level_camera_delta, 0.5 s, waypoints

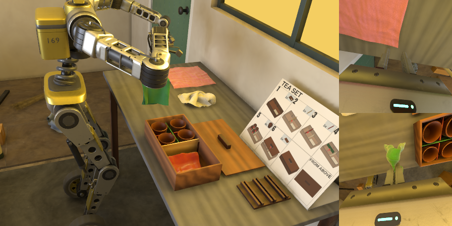R -11 616 1207, 1 100 0, 36 0 -93, 3. L 6 721 1735, 0 100 0, -94 0 -34, 32. Base. Camera 803, 4 53 84, 100 -7 0

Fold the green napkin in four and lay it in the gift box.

R525498442500500500497 L500500500500500500500 B500500500
